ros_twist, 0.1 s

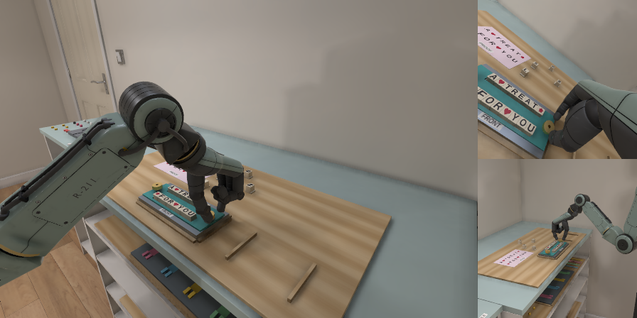R 461 319 914, 0 0 -100, 58 82 0, 11, tips 15 34 148, 21 75 150, 8 53 90, -13 49 80. Base. Camera 558 -116 1220, -9 91 -40, 100 10 -1

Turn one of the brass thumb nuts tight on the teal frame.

twist: {linear: {x: -0.053, y: 0.016, z: -0.001}, angular: {x: 0.00, y: 0.00, z: 0.00}}
gripper: {position: 0.010}
thumb: {thumb_x: 0.013, thumb_y: 0.002, thumb_z: 0.001}
index: {index_x: 0.000, index_y: 0.000, index_z: 0.000}
middle: {middle_x: 0.000, middle_y: 0.000, middle_z: 0.000}
ring: {ring_x: 0.000, ring_y: 0.000, ring_z: 0.000}
cmd_vel: {linear: {x: 0.000, y: 0.000}, angular: {z: 0.00}}
